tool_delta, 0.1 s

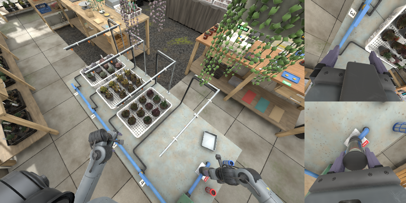R 392 868 -58, 0 100 0, 99 0 12, 58. L -236 753 117, 11 99 5, 35 -9 93, 94. Base. Camera 1002, 0 87 49, 100 0 0

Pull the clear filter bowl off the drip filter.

R500499499500500447491 L500500500
